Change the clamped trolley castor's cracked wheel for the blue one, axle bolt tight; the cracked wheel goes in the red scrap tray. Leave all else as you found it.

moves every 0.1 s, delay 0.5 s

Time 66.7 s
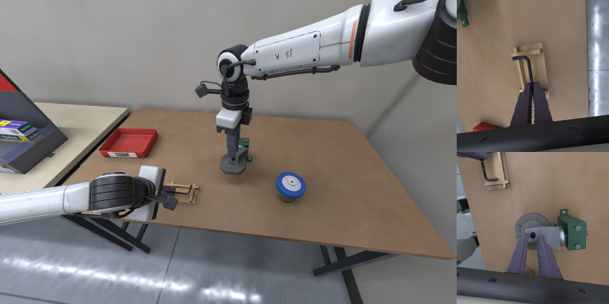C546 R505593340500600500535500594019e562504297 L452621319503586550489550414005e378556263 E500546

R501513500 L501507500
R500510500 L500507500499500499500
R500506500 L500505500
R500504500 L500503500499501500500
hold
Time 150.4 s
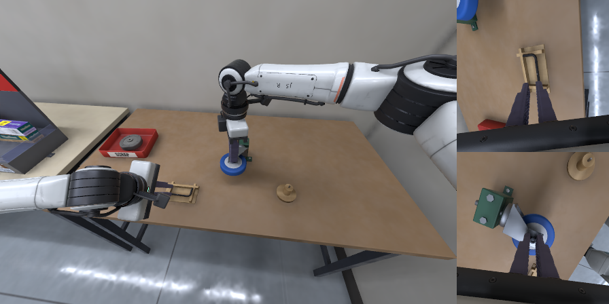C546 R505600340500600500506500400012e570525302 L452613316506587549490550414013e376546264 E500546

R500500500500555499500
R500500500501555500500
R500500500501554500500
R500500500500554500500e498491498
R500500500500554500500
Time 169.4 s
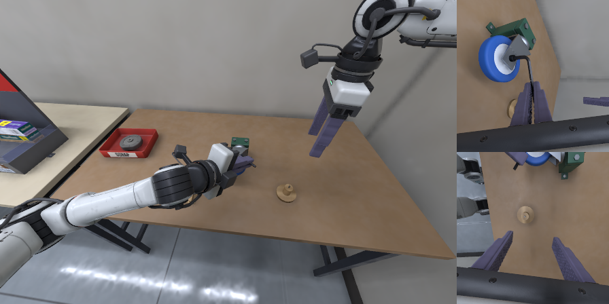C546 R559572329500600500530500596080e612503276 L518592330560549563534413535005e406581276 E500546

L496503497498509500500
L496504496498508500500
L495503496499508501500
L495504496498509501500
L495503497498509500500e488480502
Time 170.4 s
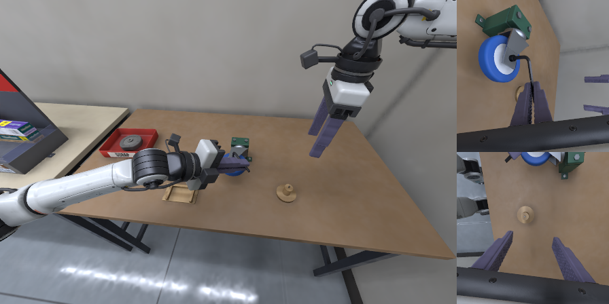C546 R559573329500600500530500596080e612503276 L515593327576549542544413523005e393569274 E500546

L494503498498509501500e497488502
L494503499498508501500e498490502
L494503499499508501500e500496501
L494504499499508501500e501500501
L494503500499508501500
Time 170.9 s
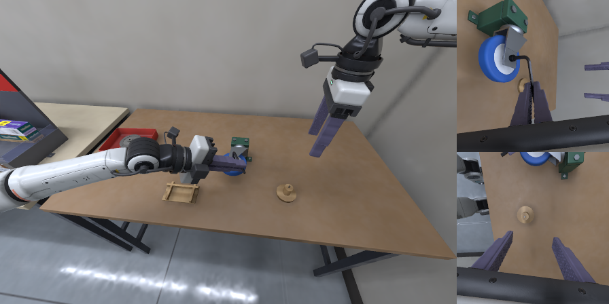C546 R559572329500600500530500596080e612503276 L512593325582549529547413515005e389560275 E500546

L494503500499508501500
L494503500499508501500
L494503500499508501500
L494503500499509501500
L495500500500509500500
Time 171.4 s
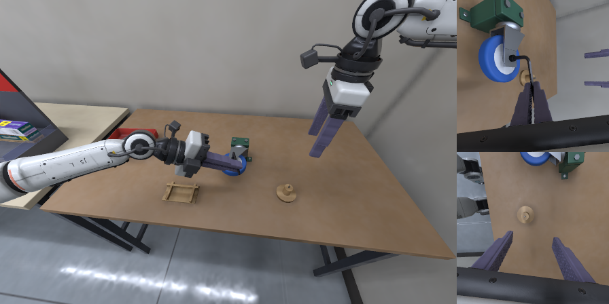C546 R559572329500600500530500596080e612503276 L510593325586549514549413506005e388557276 E500546

L495500500500508500500
L495500501500508500500
L495500501500508501500
L495500501500508501500
L494500501501509500500
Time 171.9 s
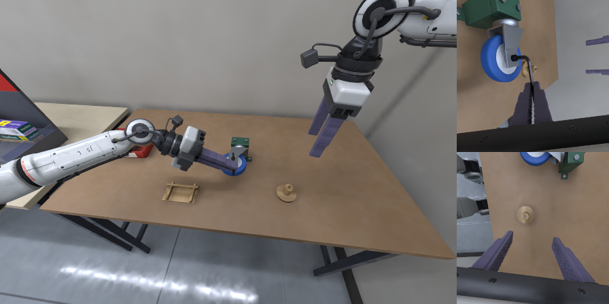C546 R559572329500600499530500596080e612503276 L507593324587550498550413499005e390559277 E500546

L494500501501509500500
L494500501500509501500
L494500502501509501500
L493500502501510500500
L493501502501510500500
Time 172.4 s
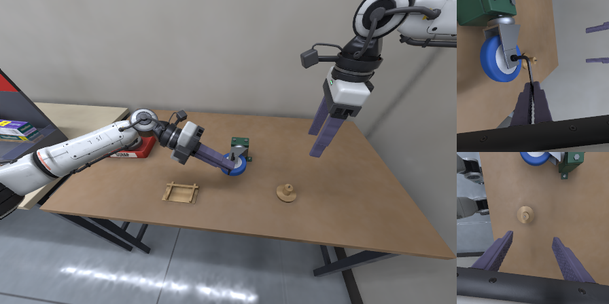C546 R559572329500600500530500596080e612503276 L504593324585550484549413491005e394561280 E500546

L499500500500500500500
L501500500
hold
hold
hold
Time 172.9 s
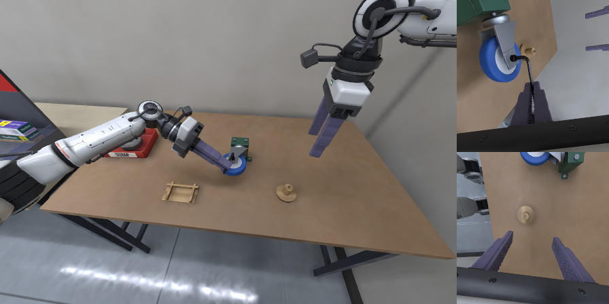C546 R559572329500600500530500596080e612503276 L502593324581549469546413483005e400560285 E500546

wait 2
L498501502500502500500
L496502502500505500500
L495503503501505500500
L493504504501506500500
L492504505501506501500
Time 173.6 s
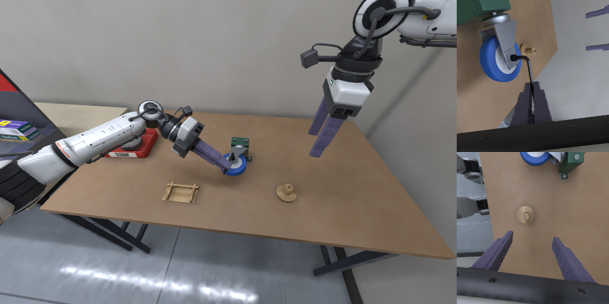C546 R559572329500600499530500596080e612503276 L502593324582550470547413484005e401560285 E500546

L492505506501506501500
L491506507502506501500
L491507508502506501500
L491507509502505502500
L491508509502503502500
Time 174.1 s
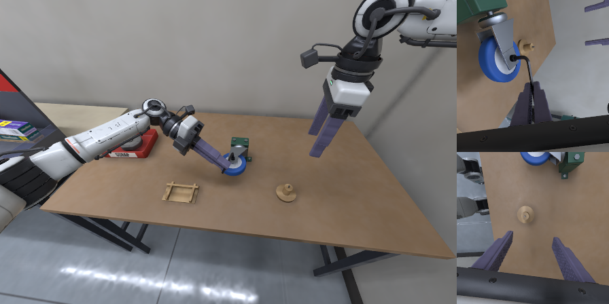C545 R559572329500600500530500596080e612503276 L501593325579548462544412481005e404561288 E500546

L492508509502501502500
L492508509502500502500
hold
hold
L492508509502500502500
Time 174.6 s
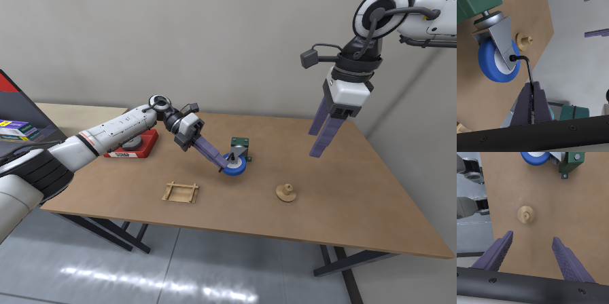C545 R559572329500600500530500596080e612503277 L499593325575548453541412476005e411560292 E500546

L492508510502501502500
L492509510
hold
hold
L492509511503500502500
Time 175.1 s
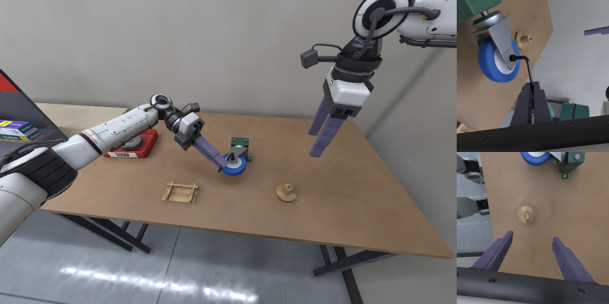C545 R559572329500600500530500596080e612503277 L499593326574547452541412476005e412559293 E500546

L492509511503501502500
L492509511
hold
hold
L492509511502500502500
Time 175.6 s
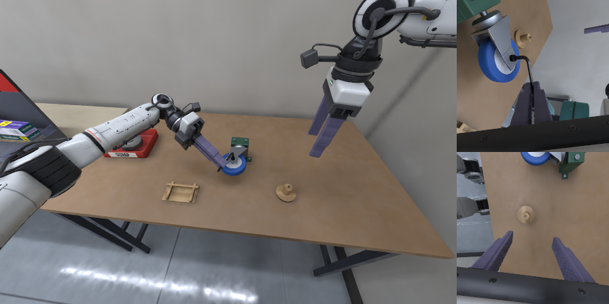C545 R559572329500600500530500596080e612503277 L498593326573547450540412475005e414559294 E500546

L492509512502501502500
hold
L492509511503499503500
hold
hold
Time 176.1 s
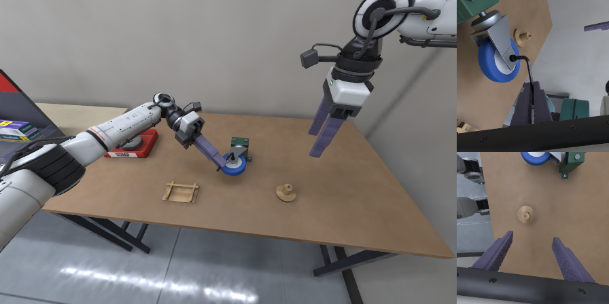C545 R559572329500600500530500596080e612503277 L498593326571547448539412473005e416559295 E500546

L492510512503499502500
L492510513503500502500
hold
hold
L494508510503496503500
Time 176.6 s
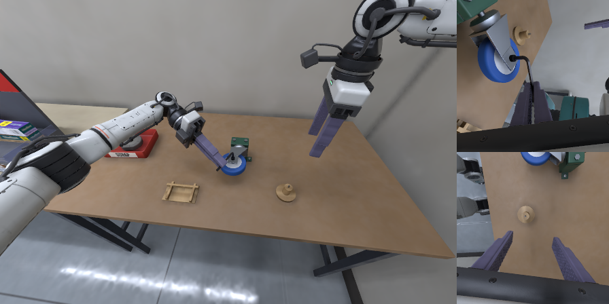C545 R559572329500600500530500596080e612503277 L498593326570547446538412473005e418558296 E500546

L497505507502494503500
L500503504501494503500
L502501501500494503500
L502500500
L501499500
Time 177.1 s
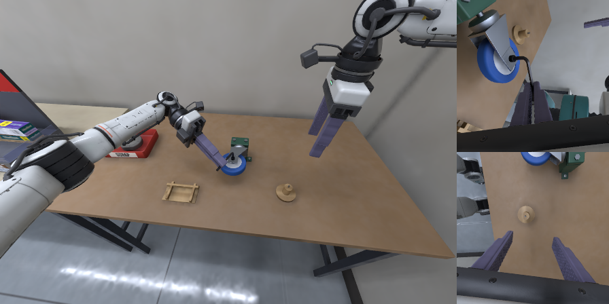C545 R559572329500600500530500596080e612503277 L498593326569547445538412472005e420558296 E500546

L501498500501499500500
L501496499502499499500
L500493499
L500493500
L497491499503502501500
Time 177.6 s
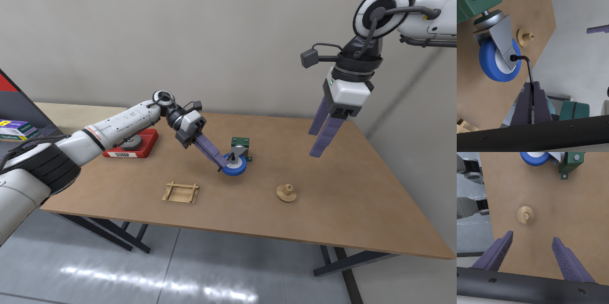C546 R559572329500600499530501596080e612503276 L499593325571550450543413475005e415558293 E500546

L493490498506504503500
L486493496512508506500
L480499495517511509500
L477503495520512511500
L476505495521513511500
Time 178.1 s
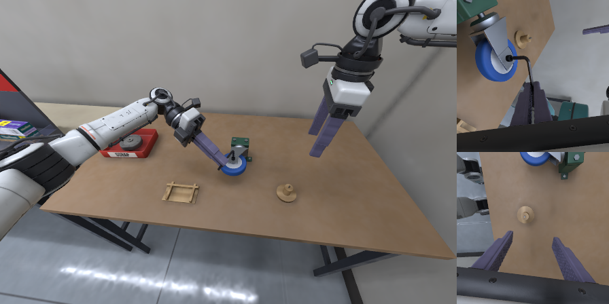C546 R559572329500600499530500596080e612503276 L499590325572550451543414474005e413557293 E500546

L475504495521514511500
L474504496521514511500
L475505497522514511500
L475507497522514511500
L475512497521514511500
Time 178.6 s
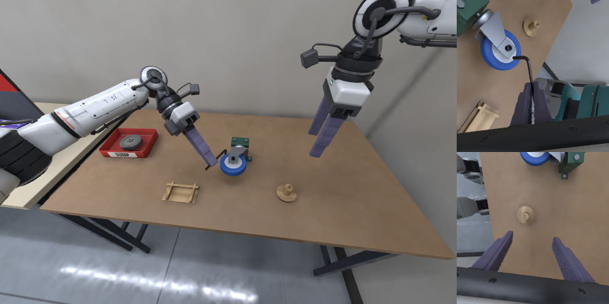C546 R559572329500600499530501596080e612503276 L489589323554574459547433443005e407549292 E500546

L476519498521513511500
L476524499521513511500
L476527498521513511500
L476528498522513511500
L476527499522513511500
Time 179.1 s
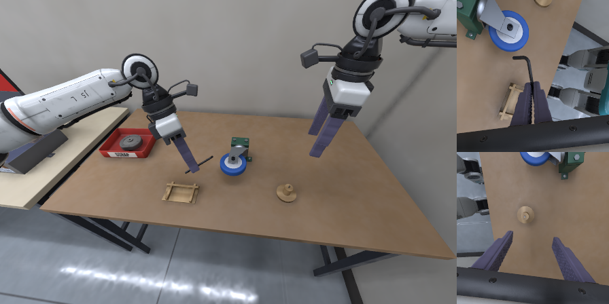C546 R559572329500600499530501596080e612503276 L475592320527595484538474411005e398541288 E500546

L477527499521513511500
L479526499520513511500
L483523499517510509500e489509486
L488520499512507506500
L493515500507504503500
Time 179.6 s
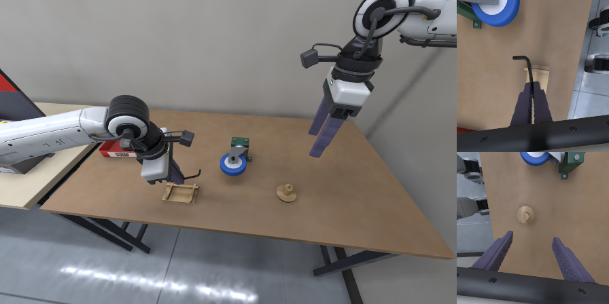C546 R559572329500600499530501596080e612503276 L462606319506598521514520403005e388542280 E500546

L497510500503502501500
hold
hold
hold
L500501501
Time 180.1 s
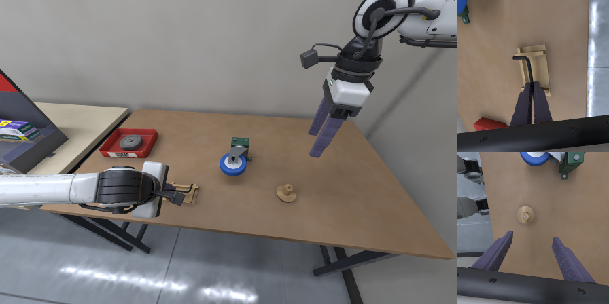C546 R559572329500600499530500596080e612503276 L453619318498587549490549413005e382548271 E500546

L500502501
L501505500499500499500
L501507499499501498500
L500507499
L500507500500501498500
L500505501
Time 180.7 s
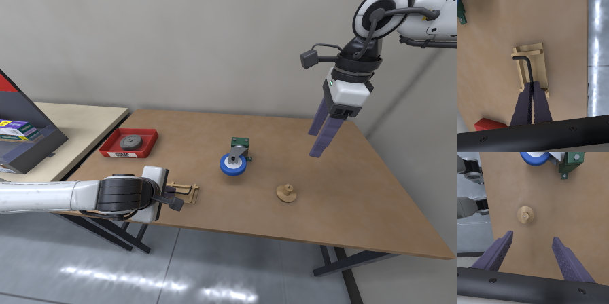C546 R559573329500600499530500596080e612503276 L452621319498586551489550414005e381549270 E500546

L500503500500500499510
L500501500500500500508
hold
hold
hold
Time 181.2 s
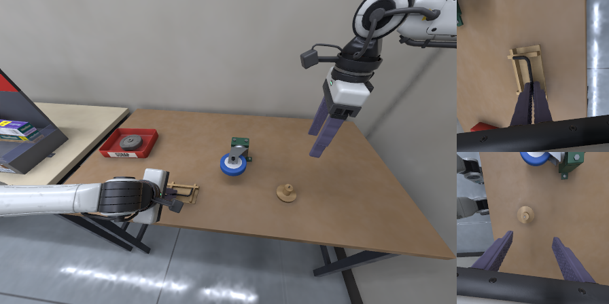C546 R559573329500600499530500596080e612503276 L453624318501587550490550414005e380551269 E500546

hold
hold
hold
L500498498
L500493497
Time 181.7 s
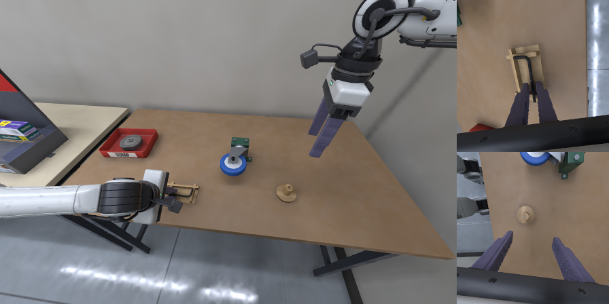C546 R559573329500600499530500596080e612503276 L453625319501587550490550414013e380551268 E500546

L499484496
L498474497500500500540
L495465502500500500540
L491459509500500500540
L488458514500500500540
L488462515500500500540
L490473512499500500533
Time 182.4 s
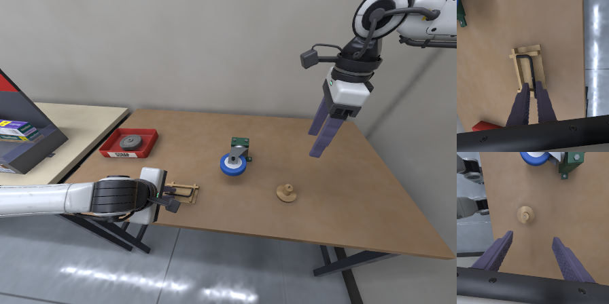C546 R559573329500600499530501596080e612503276 L453620317502587550490550414013e379550268 E500546

L494483508
L497492504e500493500
hold
hold
hold
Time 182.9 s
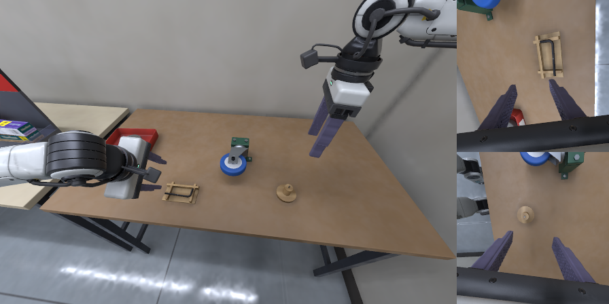C546 R559573329500600499530500596080e612503276 L447599323502587550490550414075e376540264 E500546

hold
hold
hold
hold
hold
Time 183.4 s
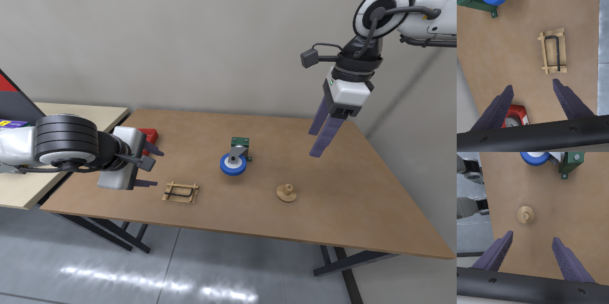C546 R559572329500600499530500596080e612503276 L446595324502587549490549414080e375537263 E500546

hold
hold
hold
hold
hold
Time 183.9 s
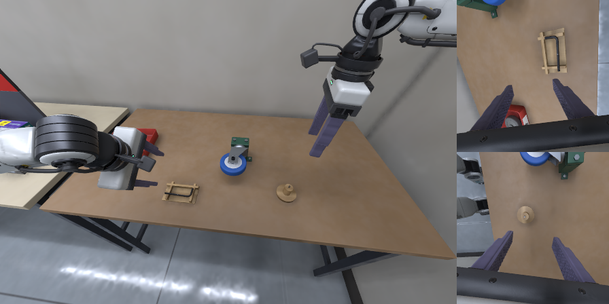C546 R559572329500600499530500596080e612503276 L446595324502587549490549414080e375537263 E500546

done
